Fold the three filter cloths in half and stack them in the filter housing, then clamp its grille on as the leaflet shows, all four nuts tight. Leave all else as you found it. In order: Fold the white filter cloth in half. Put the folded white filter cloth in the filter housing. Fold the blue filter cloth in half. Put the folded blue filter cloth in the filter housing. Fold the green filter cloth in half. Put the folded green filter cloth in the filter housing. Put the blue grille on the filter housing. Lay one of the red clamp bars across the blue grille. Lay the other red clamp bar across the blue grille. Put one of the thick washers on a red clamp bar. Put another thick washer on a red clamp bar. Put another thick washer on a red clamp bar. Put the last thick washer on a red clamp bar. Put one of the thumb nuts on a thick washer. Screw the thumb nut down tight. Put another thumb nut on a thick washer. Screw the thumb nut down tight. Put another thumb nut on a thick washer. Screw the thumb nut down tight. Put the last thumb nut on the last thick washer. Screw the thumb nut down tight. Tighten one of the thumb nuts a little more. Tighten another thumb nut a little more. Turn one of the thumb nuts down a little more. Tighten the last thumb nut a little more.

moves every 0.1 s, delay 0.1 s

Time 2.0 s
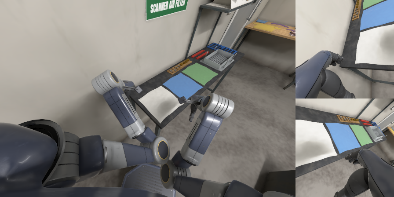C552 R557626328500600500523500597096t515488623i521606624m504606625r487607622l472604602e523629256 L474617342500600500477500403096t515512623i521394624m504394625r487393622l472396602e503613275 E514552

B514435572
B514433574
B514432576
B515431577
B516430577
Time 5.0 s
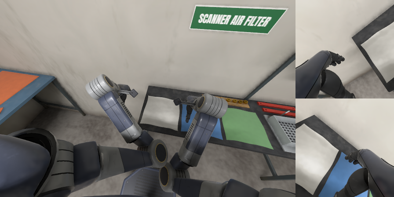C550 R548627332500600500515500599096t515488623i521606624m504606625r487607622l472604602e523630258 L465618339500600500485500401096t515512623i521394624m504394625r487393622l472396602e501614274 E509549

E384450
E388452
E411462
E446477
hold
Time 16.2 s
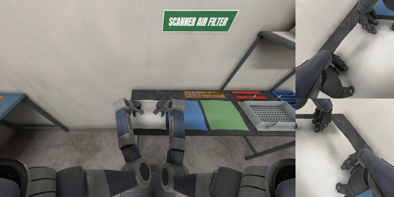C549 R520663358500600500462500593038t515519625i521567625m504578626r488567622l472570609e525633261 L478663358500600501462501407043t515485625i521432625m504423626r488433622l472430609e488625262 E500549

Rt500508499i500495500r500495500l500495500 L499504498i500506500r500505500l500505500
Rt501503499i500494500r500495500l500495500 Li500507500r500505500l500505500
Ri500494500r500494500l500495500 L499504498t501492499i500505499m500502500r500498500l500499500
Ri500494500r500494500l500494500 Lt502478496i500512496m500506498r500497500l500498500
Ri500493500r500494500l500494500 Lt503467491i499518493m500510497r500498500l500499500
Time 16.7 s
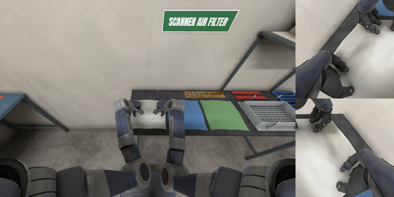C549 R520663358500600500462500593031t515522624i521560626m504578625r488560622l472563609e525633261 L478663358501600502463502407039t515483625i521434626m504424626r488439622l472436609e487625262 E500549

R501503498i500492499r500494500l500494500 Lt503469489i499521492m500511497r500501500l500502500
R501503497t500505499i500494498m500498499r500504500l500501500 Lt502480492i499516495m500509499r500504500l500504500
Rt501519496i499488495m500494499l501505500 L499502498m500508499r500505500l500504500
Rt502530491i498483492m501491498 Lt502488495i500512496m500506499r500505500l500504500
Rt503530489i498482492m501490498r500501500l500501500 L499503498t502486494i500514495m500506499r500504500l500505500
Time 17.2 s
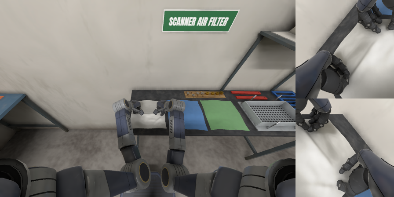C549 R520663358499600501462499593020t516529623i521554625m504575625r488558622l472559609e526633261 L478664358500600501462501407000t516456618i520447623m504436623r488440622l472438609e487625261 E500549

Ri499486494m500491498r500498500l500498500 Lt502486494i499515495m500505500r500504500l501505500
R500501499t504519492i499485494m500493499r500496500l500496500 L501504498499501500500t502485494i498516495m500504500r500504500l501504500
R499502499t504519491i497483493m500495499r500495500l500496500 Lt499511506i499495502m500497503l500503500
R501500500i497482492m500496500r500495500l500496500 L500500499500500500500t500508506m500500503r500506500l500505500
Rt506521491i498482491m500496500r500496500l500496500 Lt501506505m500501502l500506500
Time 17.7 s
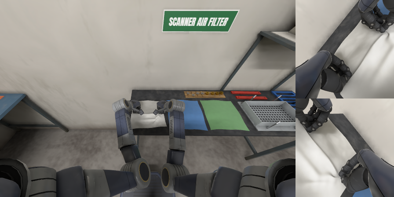C549 R520664358499600500462500593000t513543620i520547624m504563623r488556622l472558609e526633261 L478664358501600501462501407000t514453619i525451624m504442623r488446622l473444609e487625262 E500549

Rt506521490r500497500l500496500 Lt501498502m500504501r500506500l500506500
Rt507520491m500496500r500496500l500496500 Lt501496500m500505500
Rm500496499 Lt501494500i500499500m500505500
Rl500498500 Lt501493500m500505500
Rt507516492r500498499l500498500 Lm500505500
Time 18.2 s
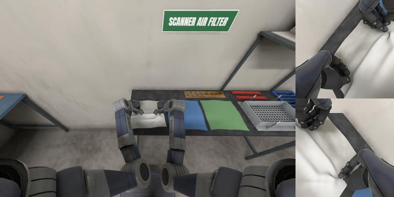C549 R521664358500600500462500593000t511550618i521542622m504559623r488549622l472551610e526633261 L478663358500600501463501407000t515459625i521444625m504447625r488453622l472451610e487625262 E500549

Rm500496499 Lm500505500
Lt501483494i500506498m500503498r500499500l500499500
Rt507516492 Lt503470488i499513495m501505496
L500502499t505463481i499518492m501507495
hold
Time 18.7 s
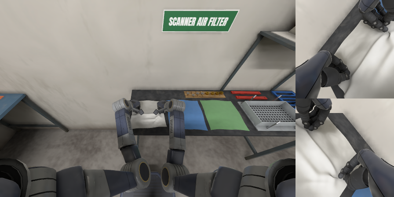C549 R521664358500600500462500593000t511551618i521542622m504559624r487548621l472550610e526633261 L478663358500600501463501407000t514450624i522445625m504451624r488452622l472451610e487625262 E500549

L501502499t505469483
L500499499t504482489i495511495
Lt503490493i495507497
hold
Li498510495
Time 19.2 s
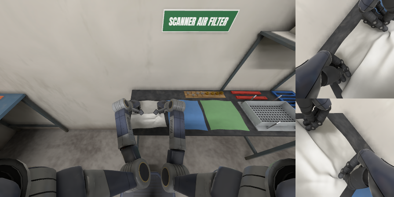C549 R521664358500600500462500593000t511551619i521542622m504559624r487548621l472550610e526633261 L478664358500600501462501407000t514432616i522451623m504456622r488452622l472451610e487625262 E500549

hold
Lt501519509i500495502m499493505r500497500l500498500
Lt500522509i499494502m499493504l501497500
Lt499524510i500493502m499492504
Lt501508504i499501499m500496502r500502500l500502500
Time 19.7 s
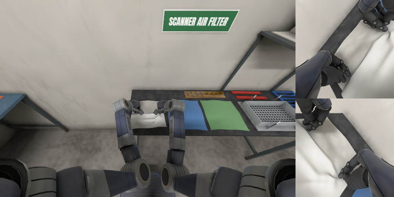C549 R521664358500600500462500593000t511551619i521542622m504559624r487548621l472550610e526633261 L478664358500600501462501407000t514433616i522450623m504457622r488450622l472449609e487625262 E500549

R500498499 L500498499i499500499m499494502r500501500l499501500
R500495499 L500495499t500524509i500489502m499482505r498487502l497489502
R500493499 L500493499t499546510i501472503m497463506r499467502l499475503
R500492499 L500492498t496562509i501463502m499455505r499466500l500470501
R500492499 L500492498t495558507i500467502m500464503r501479498l502474497
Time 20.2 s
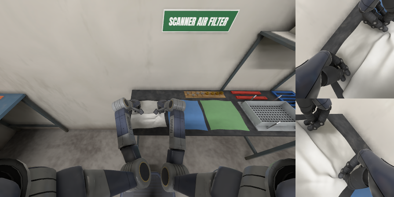C549 R521662358500600500462500593000t511551619i521542622m504559624r487548621l472550610e525633261 L478662358500600501462501407000t514436618i523445623m503448623r486436624l470437612e488625262 E500549

R499492499 L500492499499500500500t501529499i499483499r502491498
R500492498t507515492i498492495r500503500l501503500 L500492499t503511498i499494500m501495499r501494499l502491497
R500492498t505507496i500496498m500499499 L500492499t503504499i499498500
R500493499t504499500i500501500m500501500 L501494498
Rt502491503i500505502m500503501 Lt502500500i499501500
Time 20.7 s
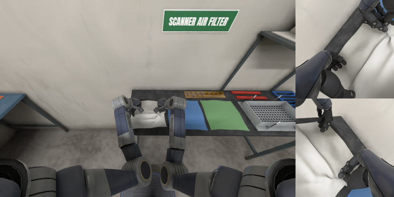C549 R521658357500600500462500593000t512552618i522542622m504559624r488550621l473552610e525632262 L478658358500600500463500407070t513495625i522410625m504411625r487411622l473411609e488624263 E500549

Rt501488505i500508503m500501502 L500499499l499497499
Rt501492504m500497501 Lt501500500
Rt502493503 L500499499
Rt502498502m500495500
Rm500495500
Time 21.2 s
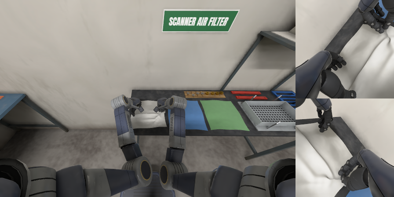C549 R521657357500600500462500593000t512541623i523551626m504558625r487551621l473553610e524632262 L478657357500600500463500407070t515495625i521411625m504410625r487411622l473410609e489624263 E500549

Rt501501501i499500500m500495500
Rt501502501m500495500
Rt502508497i499494498m500498499
Rt504521491i498487495m501495497
Rt503518492i498489495
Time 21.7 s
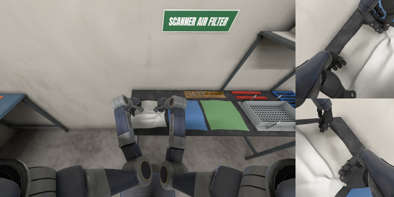C549 R521657357500600500462500593000t513544623i522550626m504552625r487551621l473553610e524632262 L478657357500600500463500407070t515495625i521411625m504410625r487411622l473410609e489624263 E500549

Rt502507497i499494498m500498499
Rt501499500i499499500m500499500
Ri500499500m500499500
hold
hold
hold
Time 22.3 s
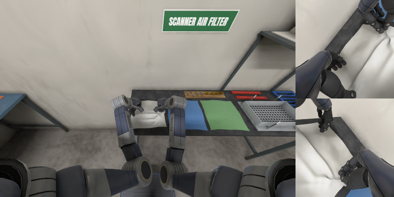C549 R521657357500600500462500593000t513543623i523550626m504552625r487551621l473553610e524632263 L478657357500600500463500407070t515495625i521411625m504410625r487411622l473410609e489624263 E500549

R498499502499501499500t501500500i501500500m500501500r500502501l499502500 L501500498499500501500t500496500i500505500m500505500r500504500l500503500
R497499504t501489501i500510502m500511501r499513502l497512502 L502500497498500501500
R498499503499500499500t501473502i500526502m500524502r500524501l498524501 L502499497498500501500t500496500r500504500
R499499500t501468500i499528500m500524500r500526500l500527500 Lt500493500i500505500
Rt500477500r501516499 Lt500499500i499500500
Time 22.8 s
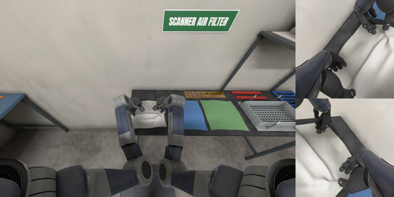C549 R520657359501600498463502593037t514520625i523572628m504573627r487573623l470576611e523631264 L479657357499600498463498407059t515490625i521417625m504415625r487415622l474416611e489623263 E500549

Rt500489499i499512498m500511499r500510499l502511498 Li500499500
Rt501497500i499506498r500506499 L500500499
Rt501499500i499504499l501503499
Ri499501500
Rr500501500
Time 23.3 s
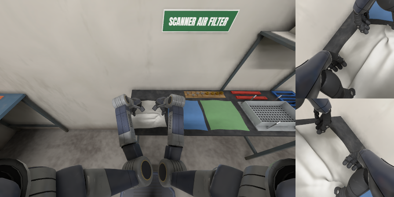C549 R520657359501600498463502593060t515509624i521584625m504584626r487584622l473587609e523631264 L479657357499600498463498407060t515491625i521416625m504415625r487415622l474416611e489623263 E500549

hold
hold
L500499499
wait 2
R500503499 L500503499
R500507499 L500506499
R500508499 L500508499
R500508499 L500508499
R500508499 L500508499
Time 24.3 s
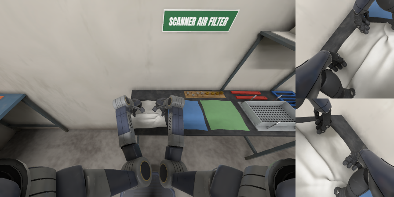C549 R520661359501600498463502593060t515509624i521584626m504584626r487585622l473587609e524632263 L479661357499600498463498407060t515491625i521416625m504415625r487415622l474416611e488624262 E500549

R500508498 L500507499
L500504499
hold
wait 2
R500500500 L500501499
R500501500 L500502499
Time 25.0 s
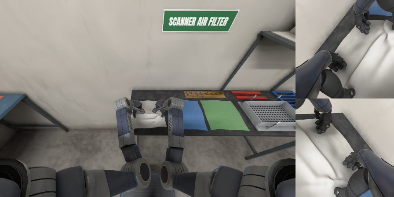C549 R520663358501600498463502593060t515509624i521584626m504584626r487585622l473587609e525632263 L479663357499600498463498407060t515491625i521416625m504415625r487415622l474416611e487625262 E500549

R500501499 L500502499
L500503498
R499501499
hold
R500502499 Lm501501501
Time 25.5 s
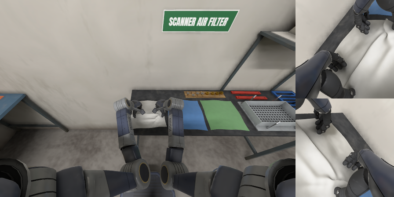C549 R520663359501600499463502593060t515509624i521584626m504584625r487585622l473587609e525633263 L479663357499600499463499407060t515491625i521416625m504415625r487415622l474416611e487625262 E500549

Li500500501
R500501499499500500500m500501500
hold
L500503499499501500500i499499500
Ri500501500
L500503499499500500500
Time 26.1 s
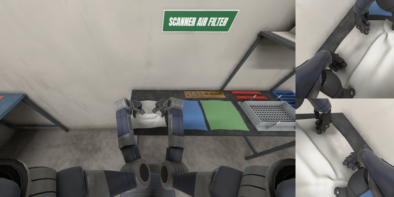C549 R520663359501600499463502593060t515509624i521584626m504584625r487585622l473587609e525632263 L479663357499600499462499407059t515491625i521416626m504416625r487415622l474416611e487625262 E500549

hold
Rt500504500i500497500m500496500r500496500l500496500 Lt500496500i500503500m500504500r500504500
Rt500513500i500494500m500497500r500494500l500494500 Lt500493500m500502500r500506500l499503499
Rt501526496i500487499m500493499 L500502498t501480497i500510499m500506499r500506500
R500502498t502533492i500482497m500490498r500496500l500496500 Lt502469493i500517498m500510499r500505500l499505498
Rt502520495m500490499r500494500l500494500 Lt502476494m500511498r500505500l499504499
Rt500504500i500491499m500493500r500491500l500492500 Lt500492498m500508499r500508500l500507500
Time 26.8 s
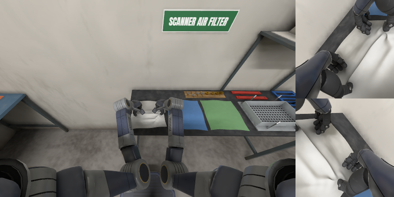C549 R520664359501600498463502593019t516539619i521571624m504575624r487578622l473579609e525633262 L479663357500600499463499407026t516465621i521425625m504424624r487423622l473421609e487625261 E500549

Rt499493504m500495501r500491500l500491500 Lt499504502m500506500r500509500l500509500
Rt499491503i500500501r500492500l500493500 Lt499508504i500504500r500508500l500508500
Rt499493502i500501501m500495500r500495500l500495500 Lt499508503m500502501l500505500
Rt499495501r500496500l500497500 Lr500504500l500503500
Rt500496501i500501501m500497500r500498500 L498502498t500504501i500503500
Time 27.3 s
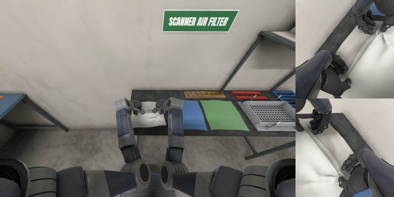C549 R520663359501600499463502593021t516533622i521566624m504572625r487566622l472568609e525633263 L479663357500600499462499407022t516467622i521430625m504432624r487433622l472432609e487625261 E500549

Rt500494501i500503500m500499500r500503500l500502500 Lt500506501i500501500m500498500r500498500l500498500
Rt500490501i500507500m500503500r500509500l500508500 Lt500510501i499497500m500494500r500491500l500492500
Rt500488501i500508500m500505500r500510500l500511500 Lt500511501i499494500m500492501r500490500l500489500
Ri500506501r500508500 Lr500491500
Ri500506501m500504501 Li500494500
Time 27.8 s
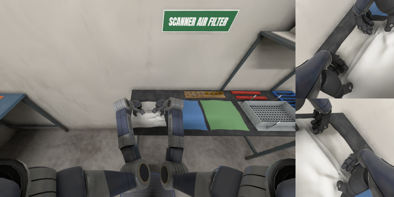C549 R520664359501600498463502593037t515520624i521572625m504574625r487574622l472576609e525633263 L479663357500600499462499407038t515480624i521427625m504426625r487426622l472424609e487625262 E500549

Rm500503501
Ri500506501m500503501 Li500495501m500497501
hold
Ri501507501 Lm500496501
hold
Ri501507500 Lm500496500
Rm500503500
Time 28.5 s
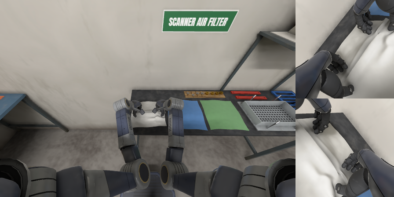C549 R520663359501600498463502593042t515517624i521574625m504576625r487576622l472578609e525633263 L479663357500600499462499407043t515482624i521424625m504424625r487423622l472422609e487625262 E500549

Rt500504500i500500501m500497500r500496500l500497500 Lt500499500i500499500m500499500r500505500l500504500
Rt501513498i500493499r500494500l500494500 Lt500490499i500504500m500503500r500507500l500506500
R500502500t502525494i499486498m500493499 Lt500496500i500503500r500503500l500502500
Rt502530490i499481495m500491497r500495500l500495500 Li500501500m500500501r500502500l500501500
R500502498t501518494i499488497m500492498r500495500l500496500 Lt501488498i499507499m500504500r500503500l500503500
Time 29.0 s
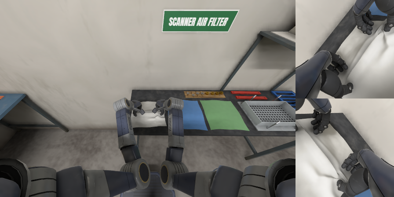C549 R520664359501600498463502593018t517536621i521566624m504572624r487571622l472573609e525633263 L479663357500600499462499407036t515477624i521427625m504425625r487428622l472426609e487625262 E500549

Rt500501501i500497500m500494500r500494500l500494500 Lt502477494i499512498m500506499
Rt499492504i500501501r500495500l500494500 Lt501481495r500503500l501503500
R500501499t499490504i501502501m500498501r500496500 Lt500494498i500505499m500506499r500504500l501504500
Rt499492504i500502502m500498501r500496500l501496500 Lt499505502m500505500r500505500l500505500
R500502498t499493503i500502502m500499501 L499502498t499508503i500498501
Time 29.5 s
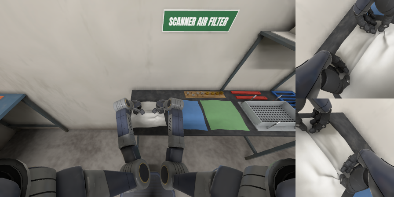C549 R520664359501600498463502593010t516538621i521561623m504566624r487563622l472565609e525633263 L479664357500600499462499407010t517458620i521438623m504429624r487433622l473431609e487625261 E500549

R500503498i500502501 Lt499508503i500497501m500503500
Ri500501501m500498501r500498500l500498500 L499503498t499506502l500502500
R500503498t500497501i500502501 Lt500505501i500498501m500503500r500501500
hold
Rr500499500l500499500 L499504498t500503501
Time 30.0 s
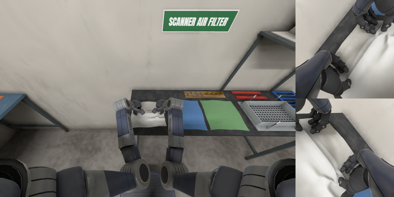C549 R520664359501600499463501593016t515532624i521561625m504566625r487559622l473561609e525633263 L479664357500600499462499407021t515469623i521436624m504429625r487437622l472435609e487625262 E500549

Rr500499500l500499500 Li500498501
Lm500502501
Lm500502500
L499504498r500501500
Rt500501500i501500500m500497500 Lt500499500i500499500m500503500l500501500
Rt501505498i500498499m500496499 Lt500494499i500501500m500504500
R501503498t501508498i500496499 Lt501492498i500503500m500505500
Rm500496499 L499503498t501492498
Li500503499m500505499r500501500l500501500
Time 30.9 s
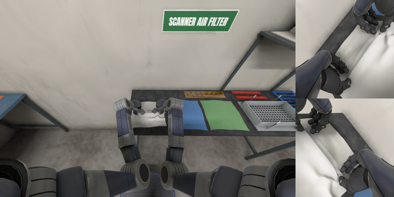C549 R520664359501600499463501593008t516538622i521558624m504565625r487558622l472560609e525633263 L479663357500600500462499407014t516463623i520438625m504431625r487438622l472436609e487625261 E500549

Rm500496500r500499500l500499500 Lt500497499m500505499r500502500
Rt500501500 Li500502499m500505499l500501500
hold
Rt500502500i500499500m500495499r500499500l500499500
hold
Rr500499500l500499500
Ri500498500m500496500r500499500l500499500
Rt500502500r500499500
Rt500502499r500499500l500499500
Ri500498499m500495499r500498500l500498500
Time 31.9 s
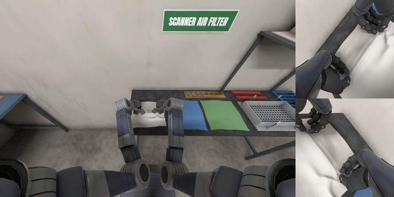C549 R520664359501600499463501593003t516541622i521556624m504562625r487556622l472558609e525633262 L479664357500600499462499407009t516460622i520441624m504432625r487440622l472438609e487625261 E500549

Rt500502499
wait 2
Rt500506498i500496499m501495499 Lt500496499i500502499m501505499
R501502498t500508498i500495499 Lt500494498i500503499m501506499
L499501498
R500501498t500507497i499494498m500495499r500499500 L499501498i500502500l501501500
Rt500508497i499493498l500499500 L499501498i500502500m500504500r500501500
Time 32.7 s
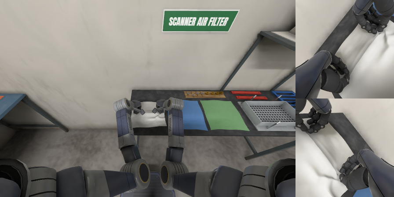C549 R520664359501600499463502593000t516543622i521556625m504560625r487554622l472556609e525633263 L479664357499600499462499407002t516456620i520443623m504435624r487440622l472438609e487625261 E500549

Rm500496499r500499500 Lt500498500l500501500
Rr500499500 Li500502500r500501500l500501500
R501501498t501509497m500496499r500499500l500499500 L499501498t500497499m500504499r500502500l500502500
Li500503499m500505499
Rr500499500
Ri500492497m500495498l501499500 Lt501497499r500501500l500501500
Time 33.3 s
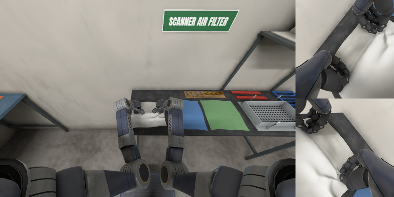C549 R520663359501600498463502593000t516543622i521556625m504558625r487552622l472554609e525632263 L479664357499600499462499407000t516455620i521444624m504438624r487442622l473440609e487625261 E500549

Rr500499500 Li500504499
hold
Lm500501500r500501500l500501500
Lt500497499
R500499498 L500499499
R500496498 L500496499t500496499i500505499l500501500
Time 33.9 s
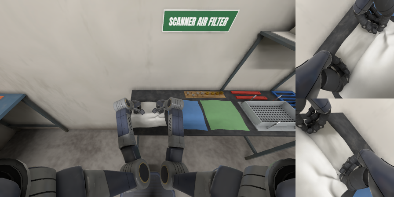C549 R520663359501600498463502593000t516543622i521556625m504555624r487551622l473553609e525632263 L479664357499600498462498407000t516454620i521444624m505442624r488444622l472442609e487625262 E500549

R500494499t501509496 L500493499m500501500r500501500
R500492500 L500492499
R500492500 L500492499t501495498i499505498m500501500r500501500l500501500
R500493499 L500493500t499507504i500500501m499500502r500504500l500504500
Lt499505504i500502501m499502502r500504500l500504500
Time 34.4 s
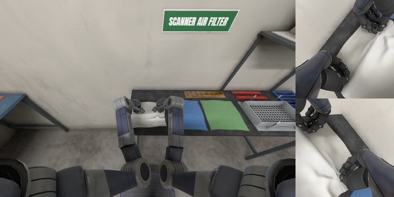C549 R520660359501600498463502593000t516543622i521556625m504554624r487551622l473553609e524632263 L479660357499600498463498407000t516454621i521445624m504443624r488445622l472443609e488625262 E500549

L500498499t500503503m500503501
R500499499 Lt500498500i500504500m500505500
hold
Rt501509497 Lt501494498i500502499m500501499
R500499499t500503499i499497499m500504501r500505501l499504501 L500498499t501500500i500497500m500495500r500496501l499496501
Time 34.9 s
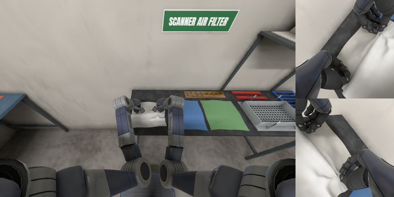C549 R520660358501600498463502593000t516543622i521556625m504554624r487551622l473553609e524632264 L479660357499600498462498407000t515458624i521447626m504447625r488449622l472447609e488624263 E500549

R500498499t499486502i500512501m500514502r499518502l496516502 L500497499t500516501i500486501m500488500r499482501l498485502
R500496499t499470503i500525501m500526502r500529501l499527501 L500497499t500529501i501477501m500477501r500471500l499475501
R500496499t500468502i500522501m500521501r501522499l501525499 L499497499t500530500i500475500m500476500l501474499
R500496499t500479500i500517499m500515500l503514499 L499496499t500519499i500482499r501488499
R500496499m500508499r500507499l502508498 L500496499m500491500r500493499l502491498
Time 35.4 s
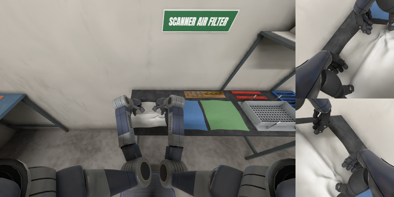C549 R520658358501600498463502593053t515512625i521580626m504580626r488579622l472583610e524632264 L479658357499600498462498407054t515488625i521419626m504420625r488420622l472417610e488624263 E500549

R500494498501502501500 L499495499501498499500m500496500
R501492496503504502500i500501500 L497492498502496498500
R502491494503505503500 L496490497503494498500
R502490494503506503500 L497490497503494497500
R502490495504506502500 L497490497503494497500
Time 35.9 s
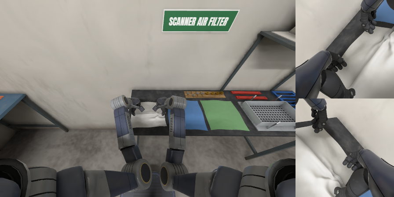C549 R520654357497600502470497595060t515509624i521584625m504585625r487584622l473587609e525633261 L478654356503600502470503405060t515491624i521416626m504416625r487416622l473413609e489624261 E500549

R501491495504506502500 L496491498504494497500
R501495493504507502500 L497495494505493498500
R502501490506507502500 L497500489506493498500
R502503488508508502500 L498503486507492498500e491510469
R502504487508508502500 L498504485508492499500e489510467
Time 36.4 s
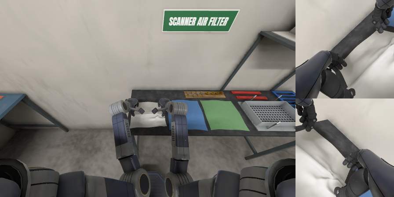C549 R521653353494599513483486598060t515509624i521584625m504585625r487584622l473587609e532637251 L476653353506599513483514402060t515491624i521416626m504416625r487416622l473413609e486628250 E500549

R502504487508508501500 L498504486508492499500e487509467
R502504488508508501500 L498505487508492498500e487507468
R502505488508508501500 L498505487508492498500e491502468
R501505488508507502500 L498504487508493499500e503495470
R500506491506505502500 L498505490505495499500e510491480
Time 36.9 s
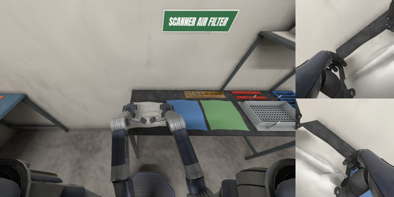C549 R523655349495596527497472596060t515509624i521584625m504585625r487584622l473587609e550640241 L475655348506596528497528404060t515491624i521416626m504416625r487416622l473413609e481631236 E500549

R501507496 L499508495e510493492
R500509499 L499510499e507496498
R499510500 L499510500e506497500
R499507499 L500507499e504497499
Le502499499
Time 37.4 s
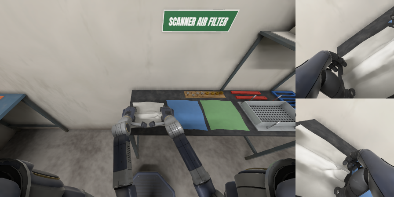C549 R523659347494595531500469595060t515509624i521584625m504585625r487584622l473587609e560639238 L475659346506595531500531405060t515491624i521416626m504416625r487416622l473413609e485628230 E500549

hold
hold
hold
R499500500 L499500499
R499501499 L499501499
R500502499 L499502499
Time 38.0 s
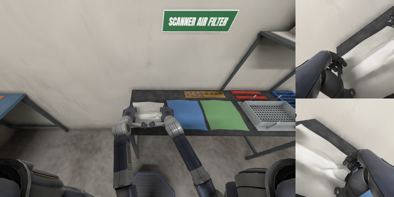C549 R522660347494595531500469595060t515509624i521584625m504585625r487584622l473587609e560639238 L475660346506595531500531405060t515491624i521416626m504416625r487416622l473413609e486627230 E500549

R500502499 L500502499
R500502499 L500501499
L500501499
L500502499
L500503499
hold
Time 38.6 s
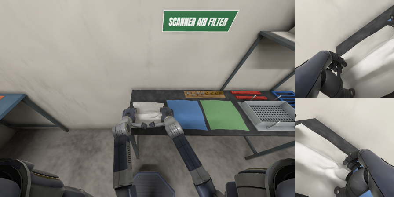C549 R523661348494595531500469595059t515510624i521584625m504585625r487584622l473587609e560639239 L475661346506595531500531405059t515490624i521416626m504416625r487416622l473413609e485628230 E500549

hold
hold
R500501497 L500502499
R500501494 L500502496
R499501492 L500501494t501502500
R499500491t499495500 L500501494
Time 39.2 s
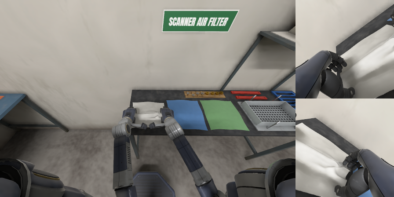C549 R523661346494595531500469595055t515514624i521584625m504585625r487584622l473587609e563639238 L475661345506595530500530405056t515487624i521416626m504416625r487416622l473413609e485627229 E500549

R499500491 L500500493
R500500491t499493500 L500500493t500506501
R500500491t499493500 L500501493t500506501
R499501491t499492500 L500501493t500507500
R499501491t500492500 L500502493
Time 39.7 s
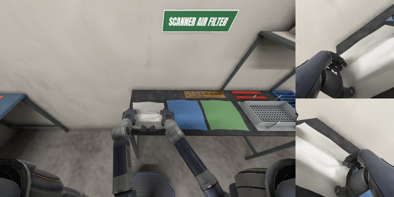C549 R523661342494595531500469595057t515512624i521584625m504585625r487584622l473587609e568638237 L475661342506595531500531405056t515487625i521416626m504416625r487416622l473413609e486626227 E500549

R500501491 L499502493t500509500
R500501491t500491500 L499501493t500510500
R499501490 L499501493
R499501490t500490500 L500501493t499510499
R499501491 L500502493t499510499
